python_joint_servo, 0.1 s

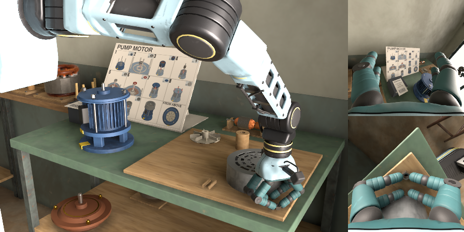R joints 84 92 -126 85 -86 48 32, 303 -572 2, 0 0 -100, -76 64 0, 9, tips 19 -12 109, 19 13 109, -19 11 109, -19 -11 109. L joints -1 22 55 127 -81 85 -108, 411 366 404, 80 -60 -7, -55 -77 31, 112, tips 19 66 131, 19 -66 131, -19 -66 131, -19 66 131. Torso joints 772. Base. Camera -441 -784 472, 80 51 -32, 54 -84 -1
right.servo_j([1.462, 1.608, -2.192, 1.492, -1.500, 0.845, 0.558])
right.gripper.move(0.009)
right.move_thumb(0.019, -0.012, 0.109)
right.move_index(0.019, 0.013, 0.109)
right.move_middle(-0.019, 0.011, 0.109)
right.move_ring(-0.019, -0.011, 0.109)
left.servo_j([-0.018, 0.382, 0.961, 2.216, -1.422, 1.480, -1.886])
left.gripper.move(0.112)
left.move_thumb(0.019, 0.066, 0.131)
left.move_index(0.019, -0.066, 0.131)
left.move_middle(-0.019, -0.066, 0.131)
left.move_ring(-0.019, 0.066, 0.131)
torso.move(0.772)
base.move(0.000, 0.000, 0.000)

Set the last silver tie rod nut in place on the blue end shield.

right.servo_j([1.458, 1.601, -2.199, 1.483, -1.488, 0.835, 0.552])
right.gripper.move(0.012)
right.move_thumb(0.019, -0.014, 0.109)
right.move_index(0.019, 0.014, 0.109)
right.move_middle(-0.019, 0.006, 0.109)
right.move_ring(-0.019, -0.006, 0.109)
left.servo_j([-0.018, 0.383, 0.958, 2.218, -1.424, 1.479, -1.883])
